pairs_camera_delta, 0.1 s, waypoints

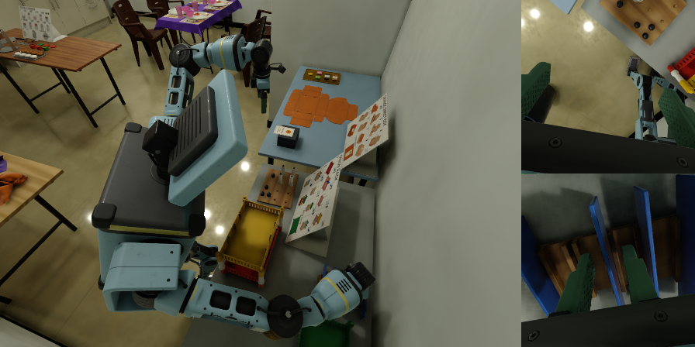R 319 469 941, 0 66 75, -95 -24 21, 30. L 6 -306 1048, 0 66 75, 13 75 -65, 110. Base. Camera 1070, 0 -66 -75

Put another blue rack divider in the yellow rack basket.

R: position x=+0 y=+7 z=+6 rotation rx=+0.0 ry=-0.2 rz=-0.5 | L: position x=+0 y=+0 z=+0 rotation rx=+0.1 ry=+0.0 rz=+0.0 | base forward=+0 left=+0 turn_left=+0.0
